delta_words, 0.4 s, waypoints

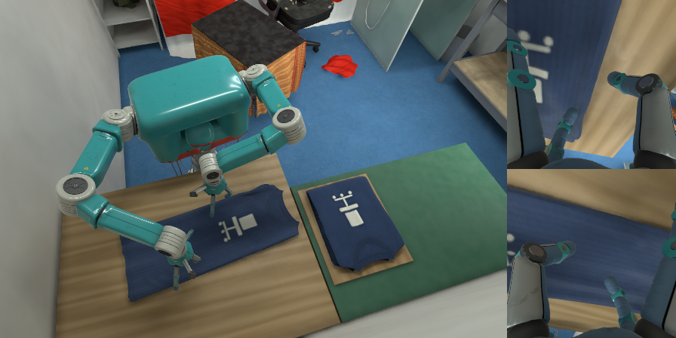R -236 1009 227, -2 100 -1, -99 -1 16, 51, tips 0 -32 123, 96 0 109, 0 32 123, -96 0 108. L -139 1022 480, 0 100 1, -98 0 17, 52, tips 0 33 123, 90 0 114, 0 -33 123, -96 0 109. Base. Camera 1132, 0 86 50, 100 0 0

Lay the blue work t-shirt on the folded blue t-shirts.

R right 80 down 34 away 1 ccw 25 tipleft 1 close 1t500499500i500500500m500501499r500500500 L left 65 down 21 near 27 tipnear 1 ccw 25 open 1i504500497m500500500r500500500
